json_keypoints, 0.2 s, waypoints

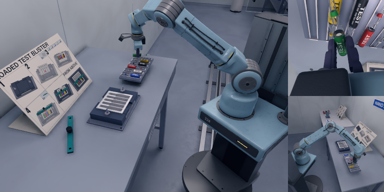R 198 -578 110, 0 0 -100, 53 85 0, 17. Base. Camera 860 364 680, -48 -64 -61, -80 60 0
{"arm": {"points": [197.9, -577.5, 230.0, 188.4, -593.4, 110.0, 207.7, -562.3, 109.9]}, "base": [0.0, 0.0, 0.000]}

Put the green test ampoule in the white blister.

{"arm": {"points": [239.0, -541.3, 229.5, 235.9, -557.2, 109.5, 242.6, -526.1, 109.5]}}
